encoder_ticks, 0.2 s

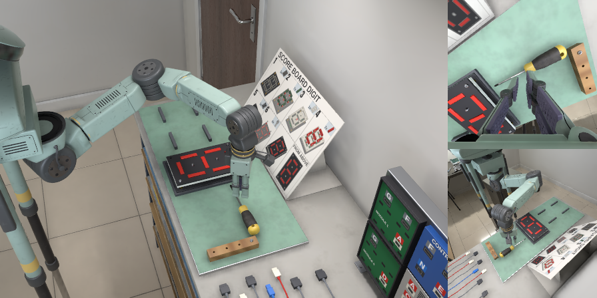R joints -26 105 83 93 74 96 -38, 712 -202 95, 0 1 -100, -52 -86 -1, 15. Torso joints 619. Base. Camera 333 -1082 1115, 26 69 -67, 94 -34 0
1756,3247,2996,3109,2894,3138,1613,15,619,0,0,2048

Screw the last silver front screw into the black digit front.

1843,3259,3017,3074,2887,3122,1485,15,619,0,0,2048
